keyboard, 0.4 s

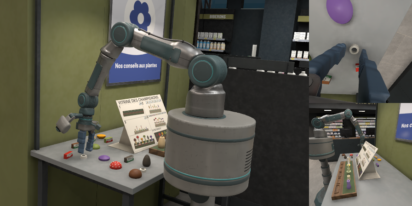R -319 527 1526, -7 99 -10, -55 -12 -83, 40. Base. Camera 569, 1 17 98, 100 -7 0

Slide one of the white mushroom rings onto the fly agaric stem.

> a2 f21 w1
